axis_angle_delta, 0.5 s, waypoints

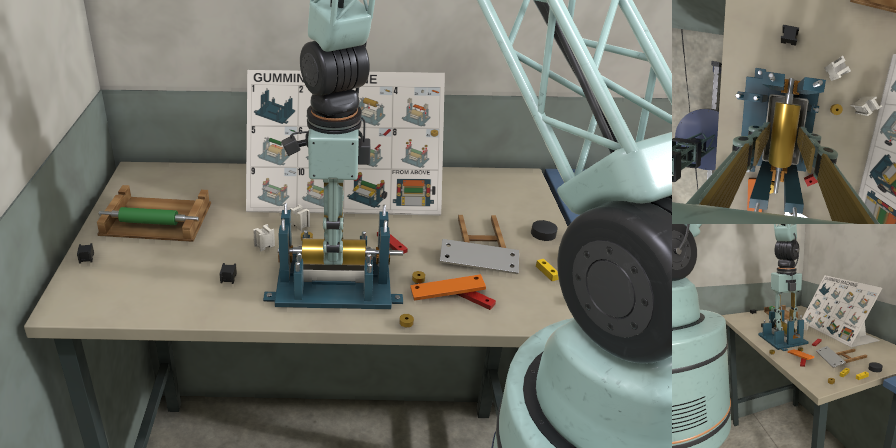R 339 -546 897, 0 0 -100, 0 -100 0, 55. Base. Camera 319 509 1627, 1 -84 -55, -100 -2 1

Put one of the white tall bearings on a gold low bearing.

position: 4.5 -3.1 9.7; rotation: 0.00 0.02 1.00 12.7; gripper: 4.6
base: 0.0 0.0 0.0
